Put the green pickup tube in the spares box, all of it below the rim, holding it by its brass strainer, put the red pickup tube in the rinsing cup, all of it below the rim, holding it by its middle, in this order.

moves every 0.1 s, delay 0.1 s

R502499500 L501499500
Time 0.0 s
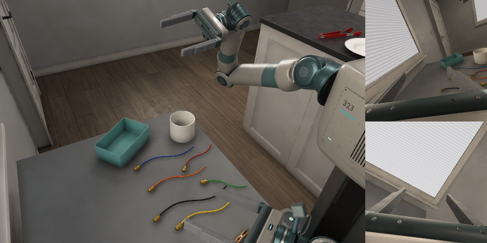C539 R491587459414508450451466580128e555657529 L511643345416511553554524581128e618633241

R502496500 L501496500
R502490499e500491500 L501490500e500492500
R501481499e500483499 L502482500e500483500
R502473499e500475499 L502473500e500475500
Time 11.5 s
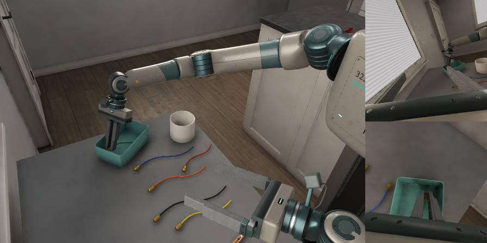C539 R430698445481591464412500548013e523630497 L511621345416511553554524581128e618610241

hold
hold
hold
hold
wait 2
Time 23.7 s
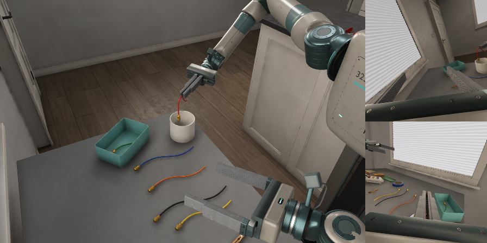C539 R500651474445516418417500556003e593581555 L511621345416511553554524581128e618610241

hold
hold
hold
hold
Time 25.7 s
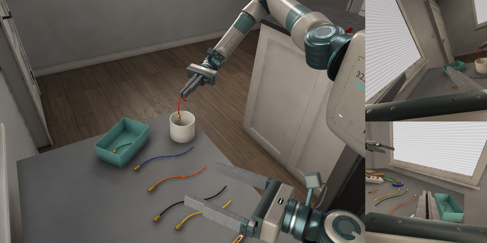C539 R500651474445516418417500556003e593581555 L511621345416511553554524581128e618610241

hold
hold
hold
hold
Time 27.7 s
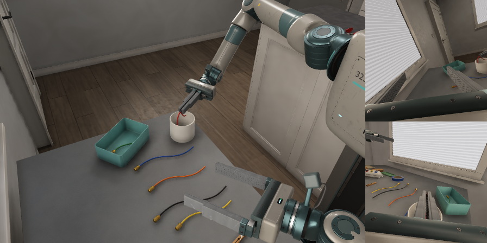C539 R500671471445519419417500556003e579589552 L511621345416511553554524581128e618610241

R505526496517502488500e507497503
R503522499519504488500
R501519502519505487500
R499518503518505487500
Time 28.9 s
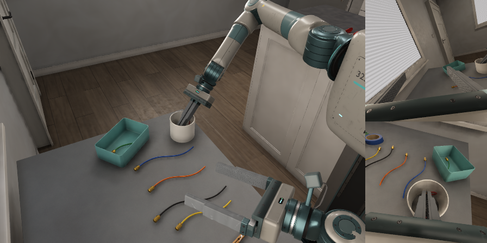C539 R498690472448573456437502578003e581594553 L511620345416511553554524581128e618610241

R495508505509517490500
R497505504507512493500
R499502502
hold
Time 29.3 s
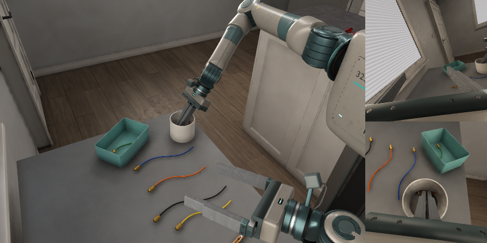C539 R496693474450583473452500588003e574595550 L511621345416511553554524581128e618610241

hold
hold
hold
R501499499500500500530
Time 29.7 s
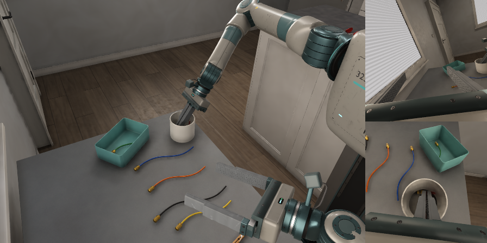C539 R496693474451583474453500588003e574595550 L511620345416511553554524581128e618610241

hold
hold
hold
R501498500
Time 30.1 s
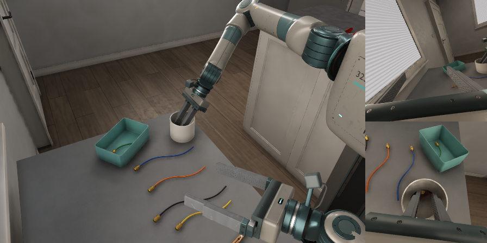C539 R496693474451583474453500588033e574595550 L511621345416511553554524581128e618610241

R507489503e507496503
R514476507e524495508
R523464511
R527455513
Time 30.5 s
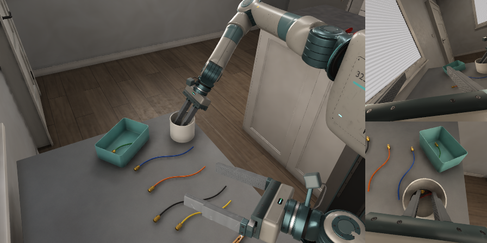C539 R498688476451583474453500588033e582593553 L511621345416511553554524581128e618610241

R526451513501500498500
R522448511503500494500
R517452508505500491500
R513458505505499490500e502495501
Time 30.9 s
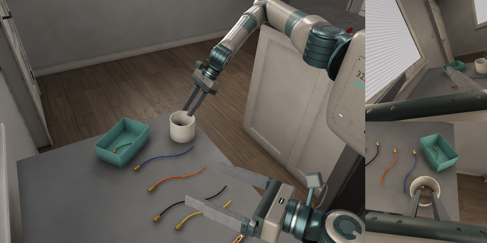C539 R507671480454585476453500588033e595590556 L511620345416511553554524581128e618610241

R509471503504499492500e496500499
R505484501
R503494500501500498500
hold
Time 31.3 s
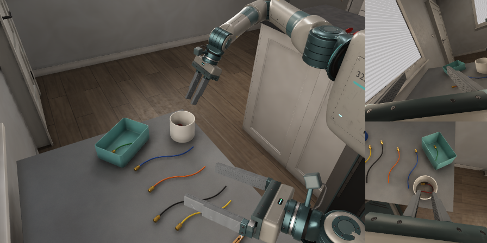C539 R509662481461590479452500588033e595590556 L511621345416511553554524581128e618610241

hold
hold
hold
hold
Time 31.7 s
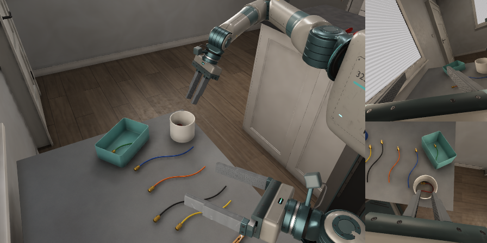C539 R509662481462590479453500588033e594590556 L511621345416511553554524581128e618610241

hold
hold
hold
hold
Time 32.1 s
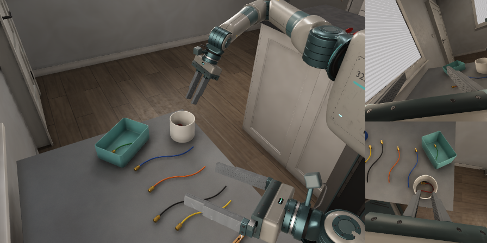C539 R509662481462590479453500588033e594590556 L511621345416511553554524581128e618610241

done
